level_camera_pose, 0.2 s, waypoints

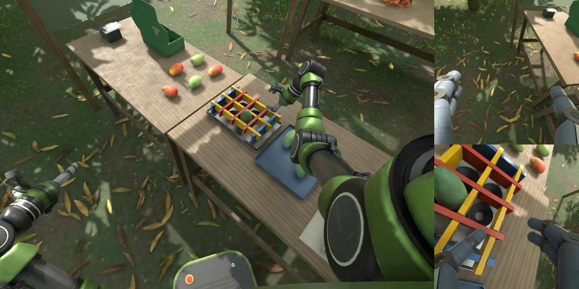R 252 705 713, -35 74 57, 26 -50 82, 60, tips 0 -39 146, 12 38 146, -12 38 146. L -489 564 247, -48 57 66, 81 0 58, 126, tips 0 75 145, 12 -74 147, -12 -74 147. Base. Head -16 57. Camera 862, 0 84 55, 100 0 0
R563676428465574557526450582060t500500500i500500500m500500500 L378641312452557566581500558126t500500500i500500500m500500500 B500500500 E500500

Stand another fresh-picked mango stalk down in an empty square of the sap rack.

R572678428474579555509445583061i500501500
